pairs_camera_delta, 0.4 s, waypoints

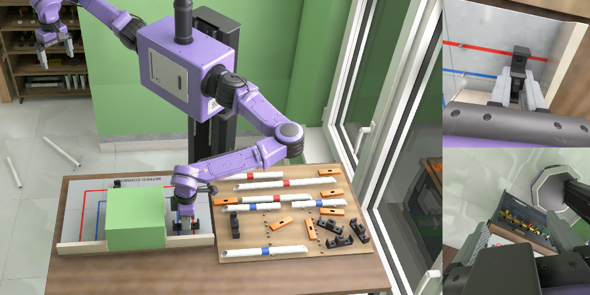R -573 -310 1763, -4 72 69, 67 -49 56, 94. L -113 240 1613, -4 72 69, 10 69 -72, 21. Base. Camera 1349, 4 -72 -69

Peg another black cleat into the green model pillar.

R: position x=+0 y=+0 z=+0 | L: position x=-1 y=+10 z=+10 grip=-21 | base forward=+0 left=+0 turn_left=+0.0
